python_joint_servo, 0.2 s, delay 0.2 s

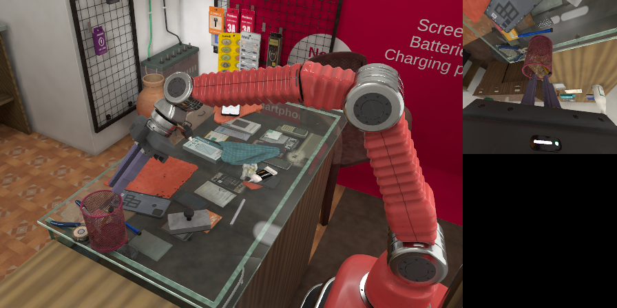R joints -9 21 84 41 52 -70, 683 254 168, 34 58 -74, -86 50 0, 16. Camera 124 761 772, 37 -73 -58, -88 -48 4
arm.servo_j([-0.164, 0.365, 1.472, 0.719, 0.914, -1.219])
arm.gripper.move(0.016)

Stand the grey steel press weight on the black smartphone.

arm.servo_j([-0.042, 0.180, 1.798, 0.802, 0.891, -1.438])
arm.gripper.move(0.050)
